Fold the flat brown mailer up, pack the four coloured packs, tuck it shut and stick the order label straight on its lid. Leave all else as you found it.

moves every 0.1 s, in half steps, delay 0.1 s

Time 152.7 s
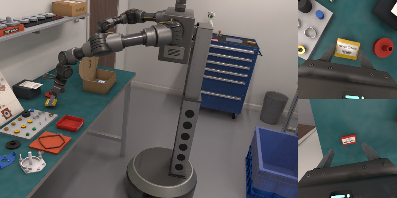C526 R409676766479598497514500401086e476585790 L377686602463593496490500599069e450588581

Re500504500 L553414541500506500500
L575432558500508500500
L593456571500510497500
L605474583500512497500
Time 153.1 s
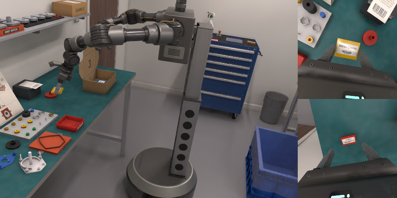C526 R410676766479598497514500401086e476586790 L388669610462593497494500600069e452576573

L611488587500512500500e494486511
L613494591500512500500e487492529
L611496595500512497500e479494551
L606496604500514497500e473496573
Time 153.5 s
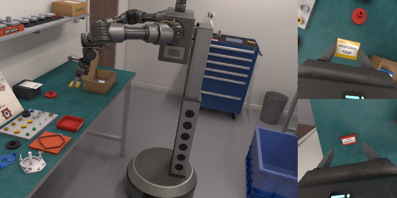C526 R409676766479598497514500401086e476586790 L409665627462592500502500600069e451572574

L597500609500514500500e470498596
L584502616500512500500
L568500623500512500500
L551504631500510497500
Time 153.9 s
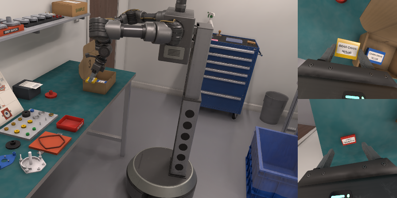C526 R409676766479598497514500401086e476586790 L429665648462592504511500599069e446572592

L533512627499508499500e495502639
L516516615500506500500e502490629
L502518598
L494516569501502499500
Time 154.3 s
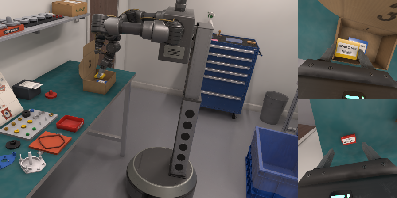C526 R409676766479598497514500401086e476586790 L436667674463593506517501599069e444572620

L492512544
L493506518
hold
hold
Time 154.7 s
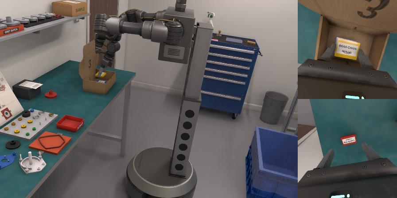C526 R409676766479598497514500401086e476586790 L435669684464593506518500598069e446574629

hold
hold
L500520500
L503540500
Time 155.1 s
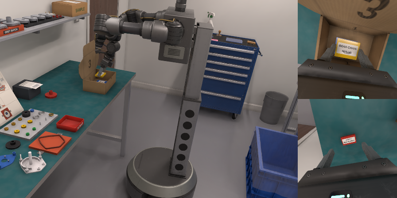C526 R409676766479598497514500401086e476586790 L435669684464593507518500598069e446574629

L503552500
L501550501500500503500
L503542500
L503532500500500500511
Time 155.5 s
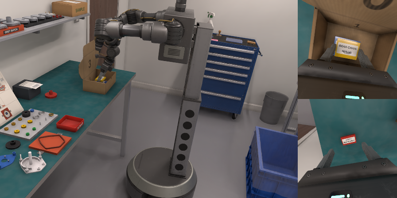C526 R409676766479598497514500401086e476586790 L435679684463593506518500598069e446581630

L500516500
hold
hold
hold
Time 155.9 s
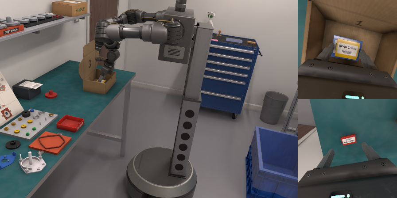C526 R409676766479598497514500401086e476586790 L435683684463593506518500598080e447585630

hold
L500500500
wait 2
R496526496500500500497 L501486499
R489554491500498500500 L501468496
R487570490 L500448489503492497500e495458489
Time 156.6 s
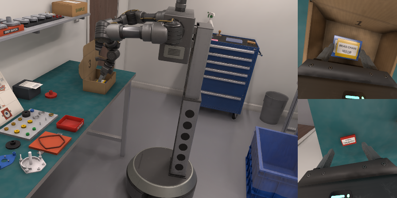C526 R409679766479598496515499401083e476587789 L435681684463593506518500598080e447584630

R486568491501498501497 L500436477506482494500e489446474
R490554493 L501428460510466490500
R493538496500500500497 L505426445513450485500
R496518499 L506436428516432479500e494440431
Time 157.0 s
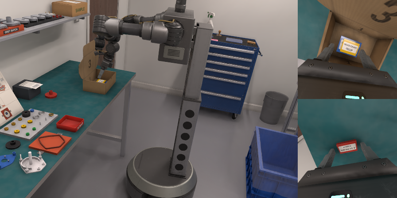C526 R406692764479598497516500401077e474596782 L435668679467594505501494600080e445575625

R500506500500500500497 L507448415519420476500e497444414
L506458408517414475500e502462407
R501500499500500500497 L509462405515412475500e509462408
L507462404510410476500e514454411
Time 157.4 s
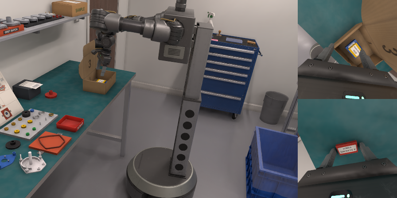C526 R406693764480598496516500401071e473597779 L437658662480598503446487583080e444565608

R499498501500500500497 L507460407508410476500e519460413
L509464417505420479500e519476418
R500500500500500500497 L506470428502430482500e520468437
L504478449502450487500e518466458
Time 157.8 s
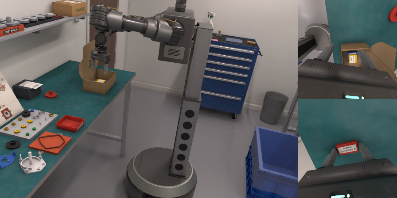C526 R406693764480598496516500401065e473597779 L438650644494600500408495538080e448557590

R500502500500500500497 L501486466500466492500e512482475
R501500501 L502492484499484496500
R501500501500500500497
hold
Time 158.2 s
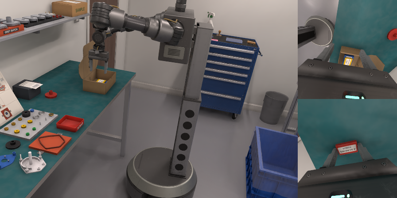C526 R406693764480598496516500401060e473597779 L439648637500600500402500518080e450553583

R500500500500500500497
hold
R500492500
R500476500
R504452499500498500500
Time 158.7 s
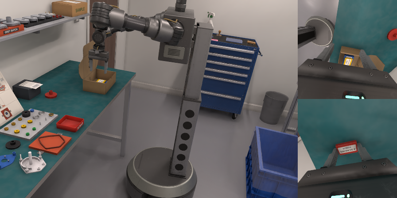C526 R406692764480598496516500401059e473597779 L439648637500600500402500518080e450553583

R513428496500494500500
R531410492501486499500
R554406484501478499500e524434563
R581420478503466497500
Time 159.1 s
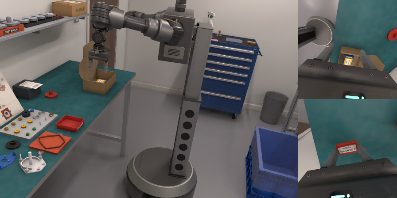C526 R410677763480598496522500403059e475589787 L439648637500600500402500518080e450553584

R607442470501454496500
R620466460500444494500
R625482449499438496500e536482546
R614492431500432497500
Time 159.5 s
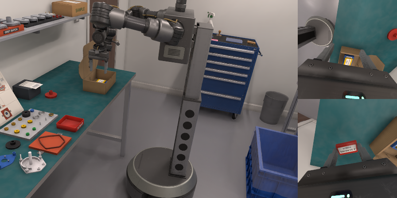C526 R431667756484598491553501415059e483580800 L439648637500600500402500518080e450553583

R595496411500430497500
R567498391497430497500
R535500375496434499500
R505504367497442500500
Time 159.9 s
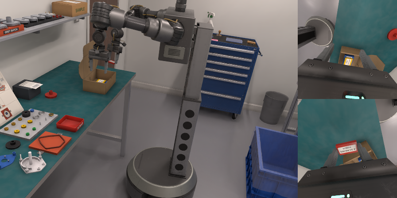C526 R448666738490598484586500449059e483579801 L439647638500600500402500518080e450553584

R481510365497450500500e434508394
R467514376497464500500e441506390
R461516396497476500500e454506400
R465516423499488501500
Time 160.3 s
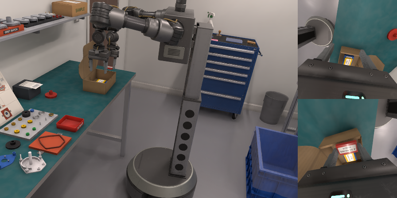C526 R444668711496598481598500479059e471580781 L439648637500600500402500518080e450553584

R471514450
R482508476499500501500 L501498501
R492504491
hold
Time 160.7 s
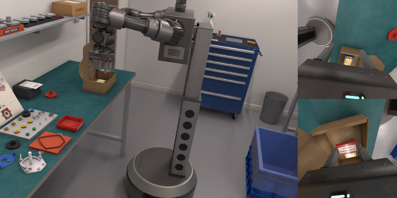C526 R439670702497598480598500482059e466582768 L439648637500600500402500518080e450553583

hold
hold
R500524500
R501550501
R501564501
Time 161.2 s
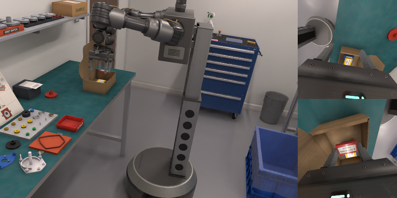C526 R439672702496598480598500482059e466583768 L439648637500600500402500518080e450553583

R500562503
R501562501
R501558501
R500548500
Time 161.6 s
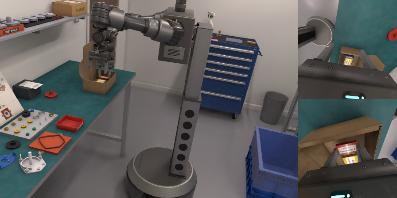C526 R439685702497598480598500482059e467592766 L439648637500600500402500518080e450553583

R500534500500500500512
R500518500
hold
R501500501
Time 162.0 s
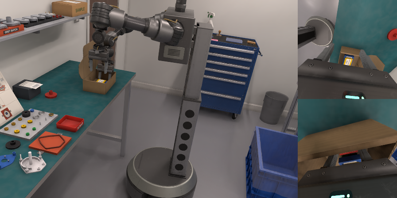C526 R439693702497598479598500482060e468597765 L439648637500600500402500518080e450553583

hold
hold
hold
hold
R500462500
